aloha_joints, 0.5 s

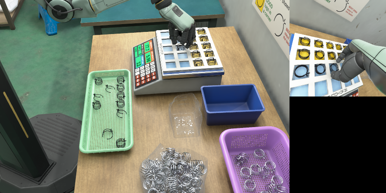R joints 64 33 77 -19 -78 31, 343 -650 147, 0 0 -100, -11 -99 0, 21, tips 19 28 149, 20 84 150, 8 52 86, -13 48 77. Torso joints 654. Base. Camera -580 -956 822, 62 33 -71, 43 -90 -4
[1.117, 0.569, 1.347, -0.333, -1.362, 0.541, 0.18, 0.019, 0.028, 0.149, 0.020, 0.084, 0.150, 0.008, 0.052, 0.086, -0.013, 0.048, 0.077, 0.654, 0.000, 0.000, 0.000]

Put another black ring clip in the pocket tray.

[1.215, 0.456, 1.631, -0.167, -1.460, 0.243, 0.18, 0.019, 0.029, 0.149, 0.019, 0.083, 0.150, 0.008, 0.053, 0.090, -0.013, 0.048, 0.080, 0.654, 0.000, 0.000, 0.000]
